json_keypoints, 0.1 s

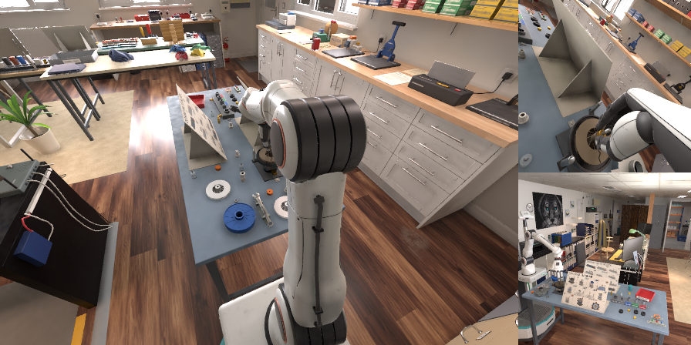R 660 -191 142, 0 -1 -100, 51 -86 1, 9, tips 21 51 176, 33 80 178, 9 82 178, -14 58 84, -30 57 76. Base. Head -22 45. Camera 18 125 689, 66 -27 -71, -37 -93 0
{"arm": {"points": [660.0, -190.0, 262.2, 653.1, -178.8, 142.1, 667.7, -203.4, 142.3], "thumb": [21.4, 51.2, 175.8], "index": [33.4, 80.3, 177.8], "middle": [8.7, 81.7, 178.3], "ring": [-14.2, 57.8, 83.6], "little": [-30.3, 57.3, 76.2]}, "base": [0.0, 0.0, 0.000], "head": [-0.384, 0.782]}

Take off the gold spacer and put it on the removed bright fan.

{"arm": {"points": [660.2, -189.7, 289.5, 655.4, -182.0, 169.4, 665.6, -199.2, 169.6], "thumb": [21.9, 56.4, 174.6], "index": [33.1, 77.7, 177.0], "middle": [8.7, 77.7, 176.7], "ring": [-13.7, 58.5, 81.0], "little": [-30.3, 58.6, 73.5]}, "base": [-0.1, 0.0, 0.000]}
